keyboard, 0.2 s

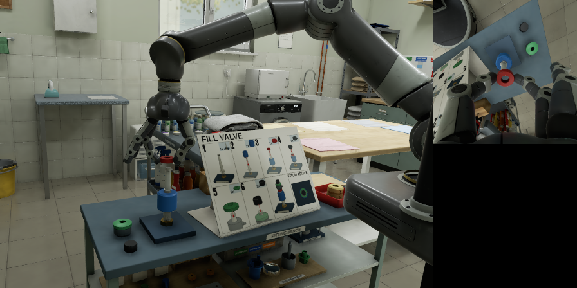R -120 260 907, -1 100 0, -100 -1 2, 32, tips 0 -28 176, 30 100 175, 0 27 178, -30 100 175. Camera 1259, 1 23 97, 100 -5 0

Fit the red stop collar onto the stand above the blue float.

> d1 f6 w3 x15
